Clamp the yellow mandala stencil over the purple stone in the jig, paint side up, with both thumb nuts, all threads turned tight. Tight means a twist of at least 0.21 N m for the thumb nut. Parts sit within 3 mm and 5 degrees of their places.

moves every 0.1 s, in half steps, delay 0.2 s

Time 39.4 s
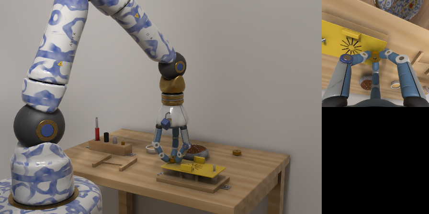C512 R508600547500600500436500576020t500481646i515509646m485510645e456485513

R500498500500622500500
R500498500500622500500t500520489
R500498498500620500500
R500498498500622500500
R500498498502622500500
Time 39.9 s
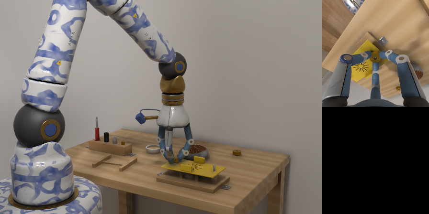C512 R509600547500600500538500593020t500482646i515510646m485510645e454485516

R500498498502620500500
R500498498500620500500i476483483m521484486
R500498498500622502500e491502518
R498498498500622500500
R498498500500620500500
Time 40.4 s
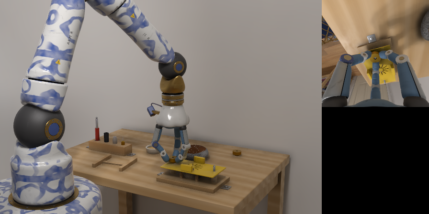C512 R509600547500600500600500509020t500482646i515509646m485510645e453485518

R498498500500620500500
R498498500500622500500
R498500500500620500500
R498500500500620500500
R498498500500620500500i476483483m520484486
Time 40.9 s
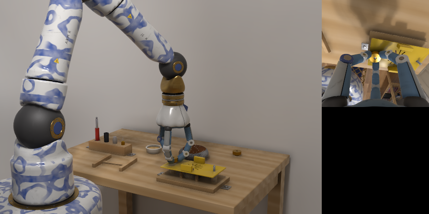C512 R508600547500600499553500415020t500482646i515509646m485510645e451486522

R498498500500620500500
R500500500500622500500
R500500500500618500500t500516492i481487488m515488490
R500498500500596500500t500506498i493495497m506496497
R500498500500566500500t500499500i501500500m500501500
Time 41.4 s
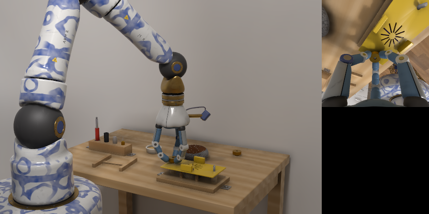C512 R508601547499600500450500413020t500481646i515509646m485509645e448487527

R500500500500514500500t500499500i501501500m499501500
R500500500500464500500t500499500i501501500m499501500
R500500500500420500500t500498500i501501500m498501500
R500500500500392498500t500496500i505502500m496502500
R500498500500380498500t500495499i506502499m495502500
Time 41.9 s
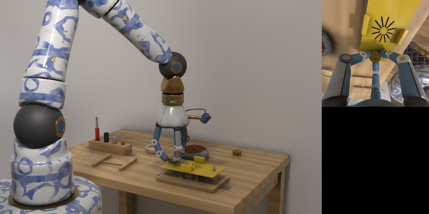C512 R508600547499600500434500425025t500479647i517511647m483511646e447488529

R500498500500378500500t500497500i504502500
R500498500500380500500i502501500
R502498500500380500500m498500501
R500498500500378500500
R500500500500380500500
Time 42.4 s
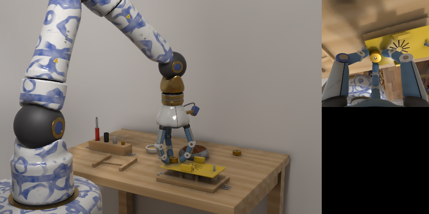C512 R508600547500600500535500406035t500474647i522513646m479513646e450486523

R500500500500380500500
R500500500500380500500
R500500500500380500500
R500500500500380500500
R500498500500378498500
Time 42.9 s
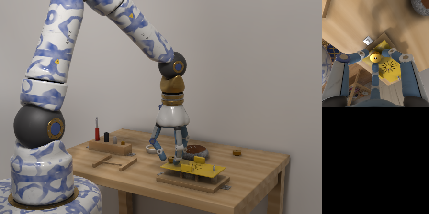C512 R508600547500600500599500488036t500474647i522513646m477513647e452486520

R500498500500380500500
R500500500500380500500
R502502500500380500500
R500500500500380500500
R500498500500378500500
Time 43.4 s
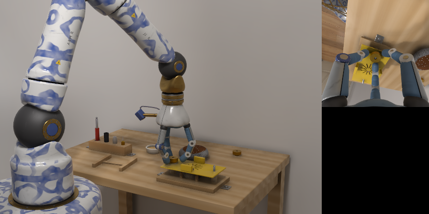C512 R508600547500600500557500582036t500474647i522513646m477513647e453485517

R500500500500378498500
R500500500500380498500
R500500500500382500500
R500500500500378500500
R500500500500378500500
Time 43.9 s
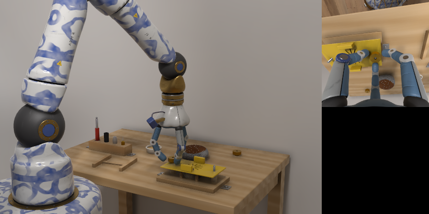C512 R508600547500600500453500588036t500474647i522513646m477513647e455485514

R498498500500384498500t500503500i498499500m503498500
R500500500500406498500t500505500i494496500m505497500
R500500500500430500500t500505500
R500500500500462500500t500505500m505497500
Rt500505500i496498500m505497500
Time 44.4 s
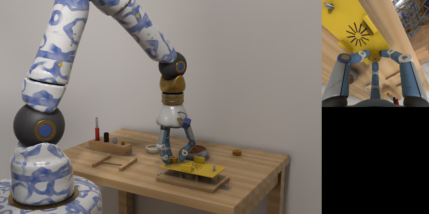C512 R508600547500600500401500510029t500478647i519511646m480511647e457485512

Rt500506497i492495496m509495496
Rt500512494i485491491m515492491
R500500500500504500500t500513493i483490490m517491489
R500498500500524500500t500513493i484490490m516491490
R500498500500550500500t500513493i484489490m516490490
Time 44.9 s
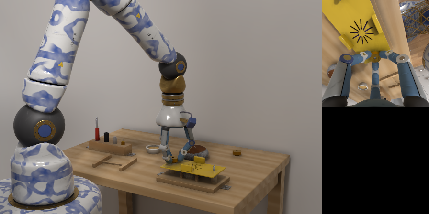C512 R508600547500600500400500500021t500481646i516510646m484509646e457485512

R500498500500582500500
R500498500500606500500
R502498498500618502500t500516493i481489489m518488489
R502498498500622502500t500518491i479488486m520486486
R500498498500622500500t500519490i476486484m522485484
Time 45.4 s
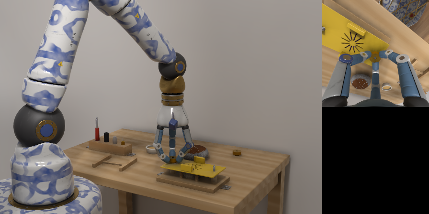C512 R508600547500600500420500560021t500481646i516509646m485510646e456485513

R500498498500620500500m522484484
R500498498500622500500
R500498498500622502500
R498498498500622500500
R498498498500620500500
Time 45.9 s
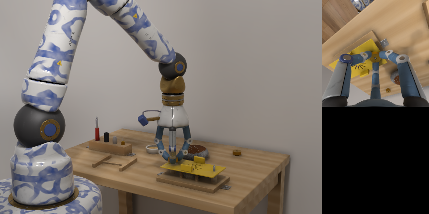C512 R509601547500600500518500598020t500482645i515510645m485510646e455485515

R498498498500622500500
R498498498500620502500
R498498498500622502500
R498498498500620500500
R498498498500622500500
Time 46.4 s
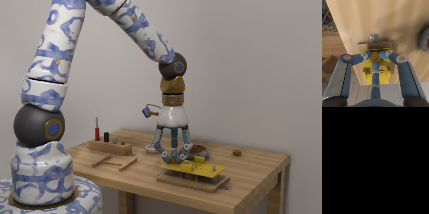C512 R509601547500600500595500531020t500482645i515510645m485510646e453485518

R498498500500622500500
R498498500500622500500i477485484m521483485
R498498500500620500500e487502518
R498498500500622500500
R498498500500622500500
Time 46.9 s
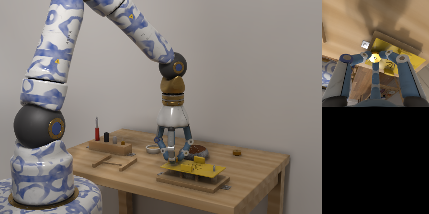C512 R509601547500600500571500429020t500481645i516509645m485509646e452486521

R498498500500622500500
R498498500500620500500
R500498500500620500500
R500498500500616500500t500515493i482488489m516487489
R500498502500596500500t500505498i494496497m506496497
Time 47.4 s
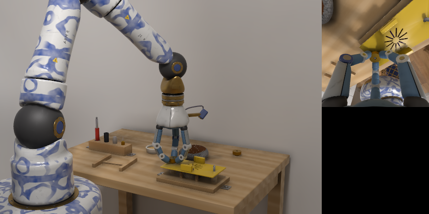C512 R508601547500600500469500405020t500481646i516509645m485509645e449487526

R500498500500566500500t500499500i501500500m500501500
R500498500500514500500t500499500i501501500m499501500
R500498500500464500500t500498500i501501500m499500500
R502500500500420500500t500498500i501501500m498500500
R500500500500392498500t500497500i503501500m497501500
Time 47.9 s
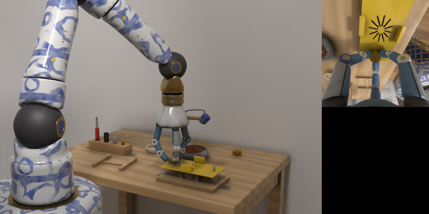C512 R508600547500600500425500433025t500479646i518510646m484511646e447488529

R500500500500382498500
R500498500500380500500t500499500i501501500
R500500500500380500500t500499500i501501500m498501500
R500500500500380500500t500499500i502501500m497501500
R500498498500378500500
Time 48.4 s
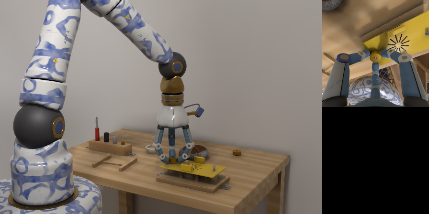C512 R508600547500600500513500401030t500476646i520512646m481511646e449487525

R500498500500378500500t500499500m498501500
R500500500500380500500
R500500500500380500500
R500500500500378500500
R500500500500380500500
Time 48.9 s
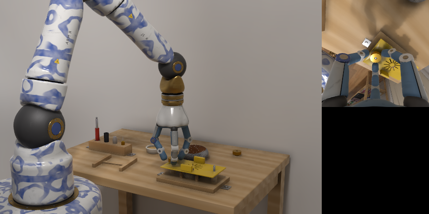C512 R508600547500600500594500467035t500475646i522513646m478513646e451486520

R500500500500378498500
R500498500500380500500
R500498500500380500500
R500500500500380500500
R500500500500380500500
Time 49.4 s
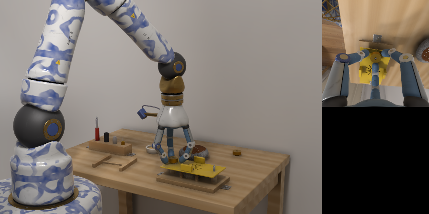C512 R508600547500600500573500569035t500475646i522513646m478513646e453485517

R500500500500380500500
R500500500500378498500
R500500500500380498500
R500500500500378500500
R500500500498378500500
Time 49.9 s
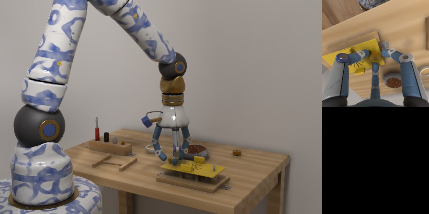C512 R508600547500600501473499596035t500475646i522513646m478513646e455485515

R500500500500378498500
R500500500500384498500t500502500i499499500m502499500
R500500500500404500500t500504500i494496500m506496500
R500498500500430500500i492496500m508496500
R500498500500462500500t500504500i496498500m504498500
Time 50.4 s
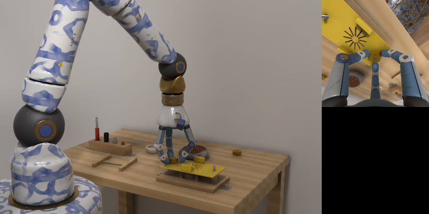C512 R508601547500600500403500523033t500476646i522512646m478512646e457485512

R500500498500486500500t500504500i500501500m504498500
Rt500504501i501500500m500501500
R500500500t500503498i493495497m507496497
R500500500500506500500t500510495i484490492m516491491
R500500500500524500500t500517491i476486486m524486485
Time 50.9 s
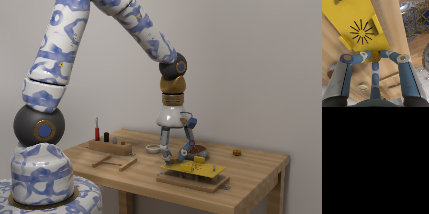C512 R508600547500600500400500499025t500480647i518511647m483510647e457485512

R500500500500550500500i478487487
R500500500500582500500
R500498500500606500500t500517491i477487486m522485485
R500498498500618500500t500519490i475487484m523484484
R500500498500620502500
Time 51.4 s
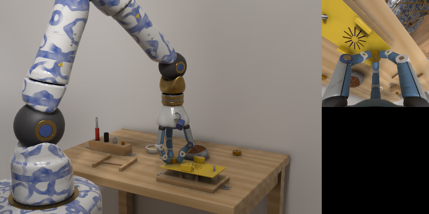C512 R508601547500600500409500542020t500481646i516509646m485510646e457485512

R500500498500622502500
R500498498500620500500m524484483
R500498498500620500500
R500500498500620500500
R498500498500622502500
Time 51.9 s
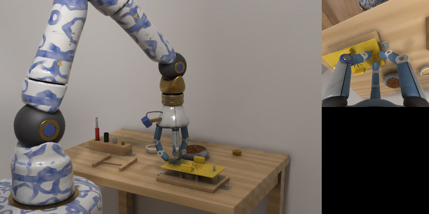C512 R508601547500600500495500600020t500481646i515509646m485510646e455485515

R498498498500622502500m523482483
R498500498500622500500
R498500498500620500500
R498498498500620500500
R498500498500622502500
